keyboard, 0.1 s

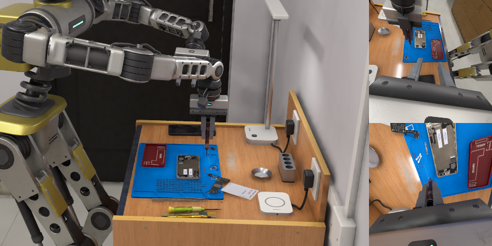R 90 743 1703, 0 100 0, -100 0 2, 11. L 22 641 1889, -19 60 -78, -97 0 24, 40. Base. Camera 825, 1 38 92, 100 -3 0

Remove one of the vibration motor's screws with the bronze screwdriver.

R> r2 x11
